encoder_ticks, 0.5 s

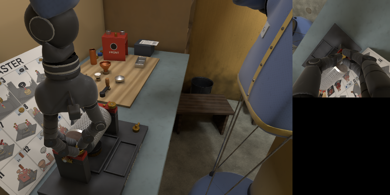R joints 105 -15 -95 81 -83 15 153, 620 376 951, 1 0 -100, 84 54 0, 0, tips 0 -8 173, 15 11 176, -15 14 177. Torso joints 605. Camera 420 673 1293, 13 -83 -55, -98 -18 3
3245,1875,964,2970,1101,2222,3794,0,0,-8,173,15,11,176,-15,14,177,605

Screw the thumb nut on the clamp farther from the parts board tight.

3270,1873,941,2975,1128,2250,3763,0,0,-13,173,15,13,176,-15,14,175,606
